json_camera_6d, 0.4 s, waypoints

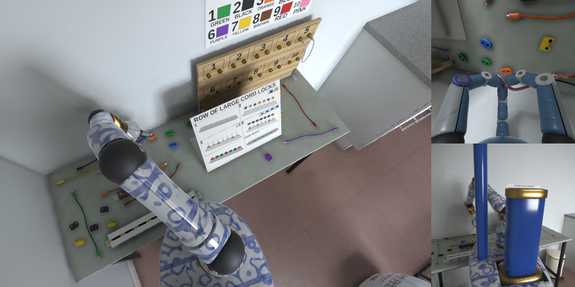R -307 -24 972, 25 20 95, -97 7 24, 7, tips 0 -10 131, 12 5 132, -11 5 132. Base. Camera 1016, 4 -41 -91
{"arm": {"position": [-0.307, -0.024, 0.972], "rotation": [0.017, 0.978, -0.207, -0.968, 0.068, 0.241], "gripper": 0.007, "thumb": [0.000, -0.010, 0.131], "index": [0.012, 0.005, 0.132], "middle": [-0.011, 0.005, 0.132]}, "base": [0.000, 0.000, 0.000]}

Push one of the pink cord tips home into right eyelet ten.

{"arm": {"position": [-0.318, -0.047, 0.903], "rotation": [-0.616, 0.787, -0.033, -0.765, -0.587, 0.265], "gripper": 0.000, "thumb": [0.000, -0.010, 0.132], "index": [0.002, 0.003, 0.125], "middle": [0.000, 0.004, 0.125]}, "base": [0.000, 0.000, 0.000]}
